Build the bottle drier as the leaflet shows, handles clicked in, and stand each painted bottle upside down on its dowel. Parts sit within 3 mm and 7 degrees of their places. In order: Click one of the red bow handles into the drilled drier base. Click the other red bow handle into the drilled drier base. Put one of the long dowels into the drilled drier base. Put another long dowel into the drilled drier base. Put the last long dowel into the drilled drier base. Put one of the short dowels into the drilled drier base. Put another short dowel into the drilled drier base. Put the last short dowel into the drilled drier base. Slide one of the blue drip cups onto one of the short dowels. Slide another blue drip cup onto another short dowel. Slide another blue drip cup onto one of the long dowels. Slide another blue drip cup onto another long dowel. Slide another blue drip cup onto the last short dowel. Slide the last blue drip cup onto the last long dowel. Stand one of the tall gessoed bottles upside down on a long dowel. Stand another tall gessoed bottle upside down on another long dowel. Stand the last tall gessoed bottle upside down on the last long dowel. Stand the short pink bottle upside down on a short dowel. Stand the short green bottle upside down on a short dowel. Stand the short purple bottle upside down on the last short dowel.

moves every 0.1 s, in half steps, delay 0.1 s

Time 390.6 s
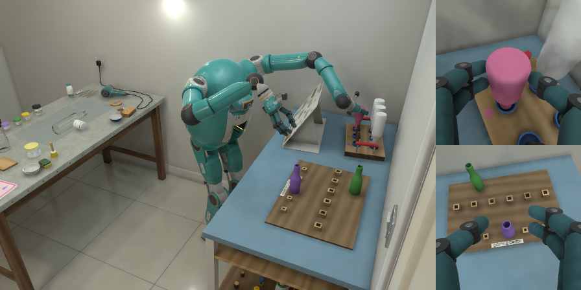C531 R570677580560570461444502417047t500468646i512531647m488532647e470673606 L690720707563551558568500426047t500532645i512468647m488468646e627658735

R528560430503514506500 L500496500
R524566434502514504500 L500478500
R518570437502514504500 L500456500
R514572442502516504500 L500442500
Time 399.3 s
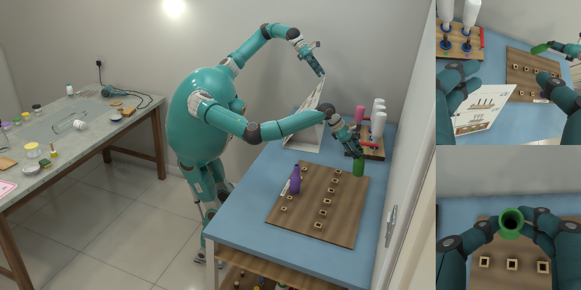C531 R644702579567573487462518409017t500485645i512518646m488519647e534682580 L622655689548560436460450423066t500542645i512459647m488460646e569635795

R475452549529516485500 L491476497458486546500e495514518
R474454552529516485500 L487476491460486548500e498512513
R473462556531516486500 L485478486463486549500e500510508
R472462559532514488500 L486480481465486548500e501506504
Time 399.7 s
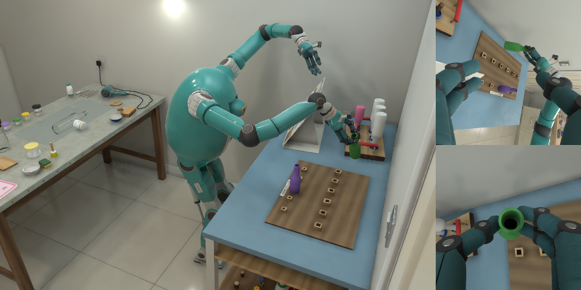C531 R638691590574567493455542421017t500485645i512518646m488519647e530683577 L619650688536552423492419442066t500542645i512459647m488460646e568637799

R469464562532514488500 L490488480469490543500
R469466564532514488500 L490494480474492537500
R468468566532514488500 L492498480480494529500
R468466568532514488500e504518505 L492500481486498521500
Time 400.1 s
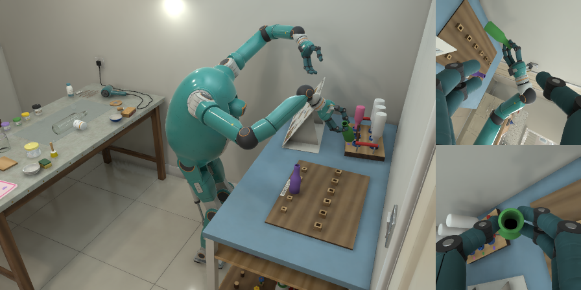C531 R632683604580560500452563439017t500485645i512517646m488519647e528685575 L616646684527543414525410463066t500542645i512459647m488460646e569639799

R467464571533512490500 L497502489493500512500
R465464571533512490500
R464466574534512490500
R464464574534512490500
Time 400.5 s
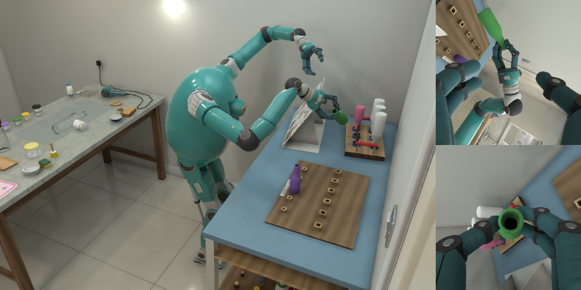C531 R624675619585553505453579461017t500485645i512517646m488519647e529688577 L615646681524540411534411469066t500542645i512459647m488460646e570639798

R462462574534510490500
R461462570535510491500
R462460568535508491500
R461458564533508492500
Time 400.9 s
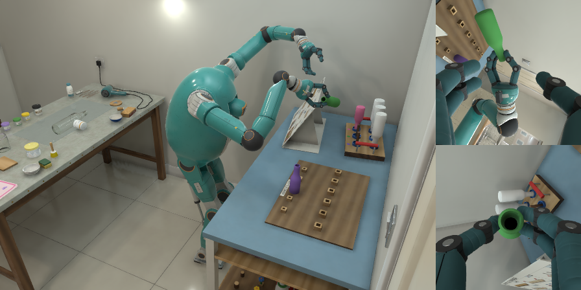C531 R616667635589544511457590488017t500485645i512517646m488519647e534690581 L615646681524540411534411469066t500542645i512459647m488460646e570639798

R459458556533508492500
R458460548533508492500
R463464536532506495500
R469466522528504496500
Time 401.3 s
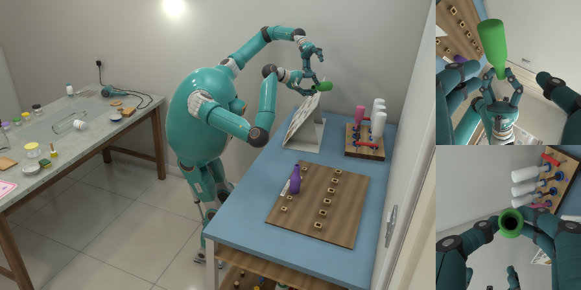C531 R607658648592535515463592513017t500485645i512517646m488519647e540689587 L615646681524540411534411469066t500542645i512459647m488460646e570639798

R474474512520502496500
R481480506513502496500
R490490503508500498500
hold
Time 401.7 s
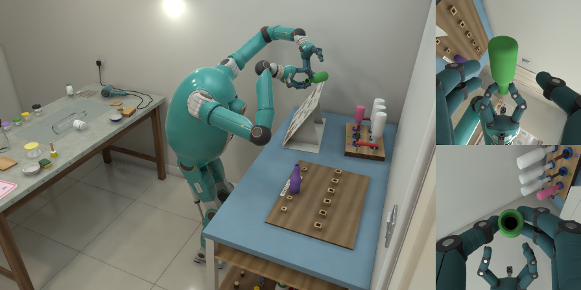C531 R601652652594529518466590529017t500485645i512517646m488519647e542689589 L615646681524540411534411469066t500542645i512459647m488460646e570639798

hold
hold
B500500499
B500501492
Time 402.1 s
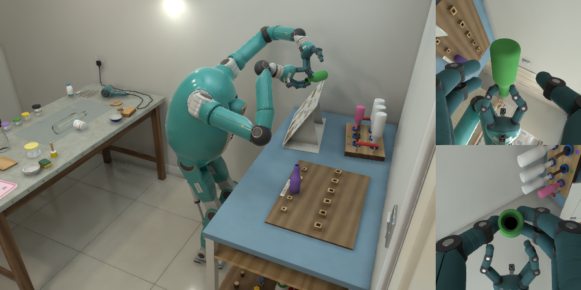C531 R601652652594529519466589530017t500485645i512517646m488519647e542689589 L615646681524540411534411469066t500542645i512459647m488460646e570639798

Rt500521490i500483494m500480492 B500503479
B500505465
B500507452
B500508441
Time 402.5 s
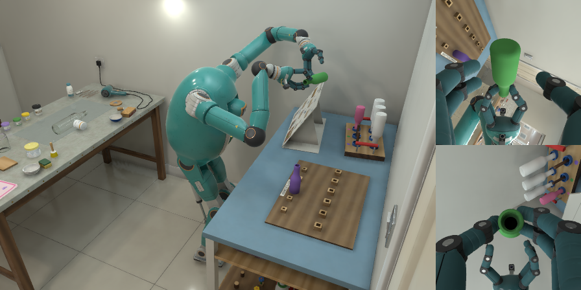C531 R597652644595529512469589532017t500485645i512517646m488519647e536689587 L614646672517540410532411466066t500542645i512459647m488460646e576639794

B500509433
B500510430
B500510428
B500510431
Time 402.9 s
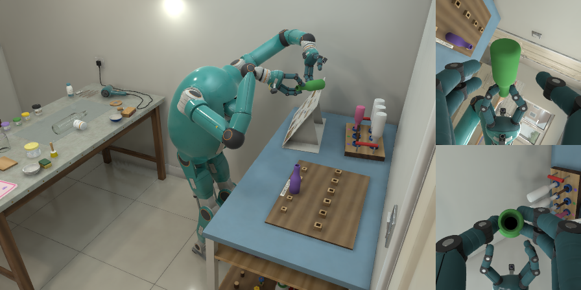C531 R587652629596529495475589537017t500485645i512517646m488519647e514689584 L608646653500540408525411461066t500542645i512459647m488460646e594639778

B500509437
B500507445
B500506455
B500504468
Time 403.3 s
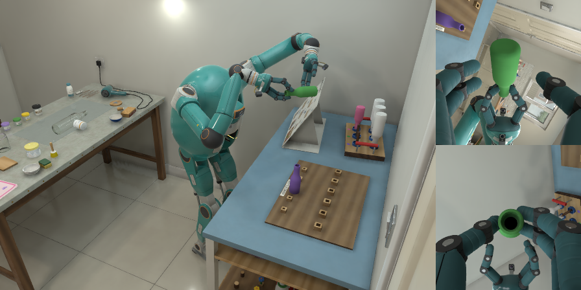C531 R571652613592529475483589542017t500485645i512517646m488519647e492689584 L597646633481540410516411457066t500542645i512459647m488460646e609639760

B500502484
hold
hold
L500508492500506503500 B500500500
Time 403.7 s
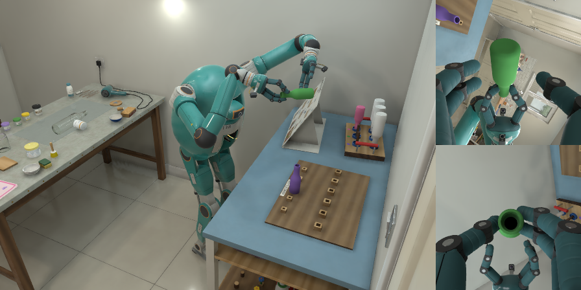C531 R567652611591529470485589543017t500485645i512517646m488519647e485689585 L594646629477540411514411456066t500542645i512459647m488460646e612639753

L501516482499512504500
L504520476497512506500
L501518476497512506500
L494516472497508503500
